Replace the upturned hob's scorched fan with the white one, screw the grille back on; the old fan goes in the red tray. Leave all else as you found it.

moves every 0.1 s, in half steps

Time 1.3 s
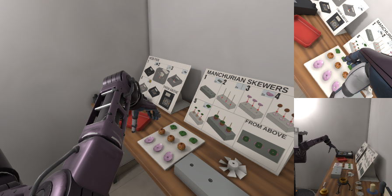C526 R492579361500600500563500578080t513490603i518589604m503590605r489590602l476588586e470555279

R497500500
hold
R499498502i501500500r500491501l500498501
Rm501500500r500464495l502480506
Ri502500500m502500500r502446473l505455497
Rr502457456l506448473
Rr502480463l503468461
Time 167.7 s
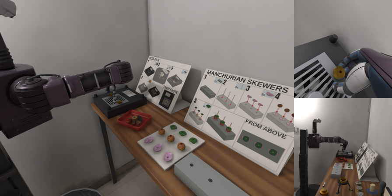C526 R435606485500600500423500564030t513519605i521565606m505560606r492534555l482533550e470547409

R514500520
R481502526i499492500m500500499
R460500519i499492499m500501500
R467498498i500498500
R479498482i500501500
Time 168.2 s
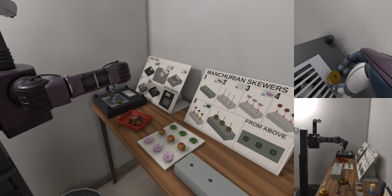C526 R432606488500600500424500564029t510517605i520558605m505559605r492534555l482533550e467548412

R481498479e508484491
R474498481t504503500
R468498486t506505500
R481500479t506508499
R510498467t505510499
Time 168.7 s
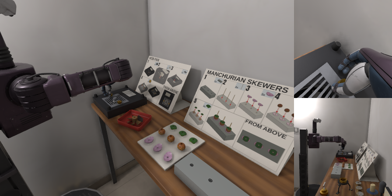C526 R428606483500600500423500564028t514519604i520559605m505559605r492534555l482533550e469545410

R529500472t501505499
R525500498t499500500r500500501
R517500520t498498500
R519500527
R526500522m500495499
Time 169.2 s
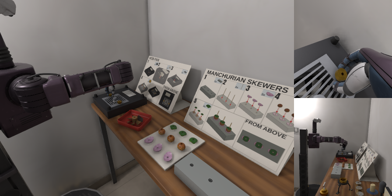C526 R434606484500600500423500564029t513519604i520562606m505562605r492534556l482533550e470547408

R530500517m500495499
R514500520
R481502528i499492499m500500501e475496529
R462500520i499492498m500501500
R467498498i500498499
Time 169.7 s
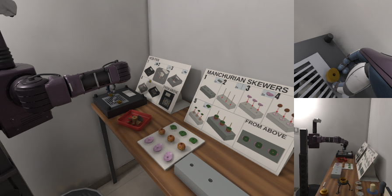C526 R433606489500600499423500564027t512518604i520557605m505559605r492534556l482533550e466548413

R479498482i500501500m500501500
R480498478
R474498481
R469500484t506505500
R481500479t507508500
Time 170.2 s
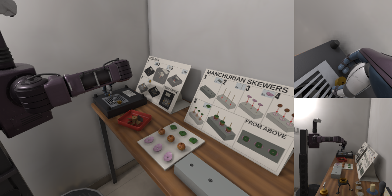C526 R428606484500600500423500564033t512514605i520559605m505560605r492534556l482533550e468545411

R509498468t505510500
R529498472t501505500
R527500496t499500500
R519500518t498498500
R519500527m499496499
